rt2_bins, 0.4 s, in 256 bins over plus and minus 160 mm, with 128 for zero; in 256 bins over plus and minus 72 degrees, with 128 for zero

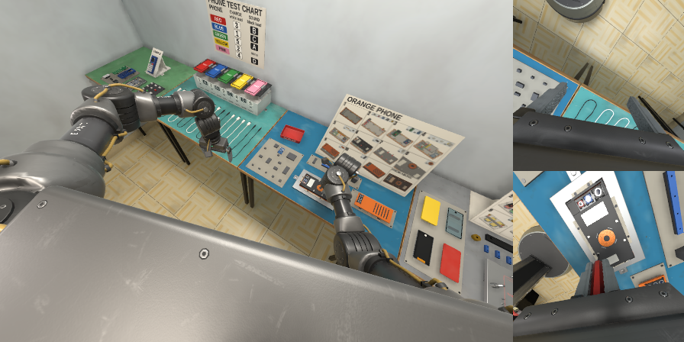R 533 -212 92, 0 0 -100, 82 -57 0, 16. L 532 314 170, 0 0 -100, 0 100 0, 110. Base. Camera 114 17 840, 50 13 -86, 26 -97 0

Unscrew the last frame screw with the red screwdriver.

0 129 128 128 128 127 209 254 128 128 128 128 128 128 0 128 128 128
